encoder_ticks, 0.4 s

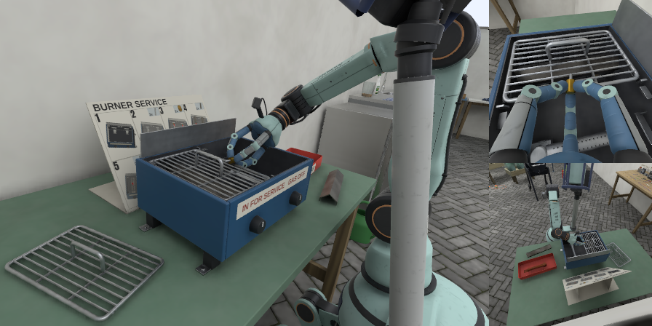R joints 5 -17 128 67 69 1, 346 186 934, 15 84 -53, 80 -42 -43, 12, tips 0 -13 146, 11 7 146, -13 8 146. Torso joints 19. Base. Camera -52 696 1173, 55 -75 -36, -78 -62 10
2107,1855,3509,2807,2833,2058,12,0,-13,146,11,7,146,-13,8,146,19,0,0,2048

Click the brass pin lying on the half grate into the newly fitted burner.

2121,1849,3504,2801,2849,2063,0,0,3,136,-9,-5,132,10,-6,130,19,0,0,2048
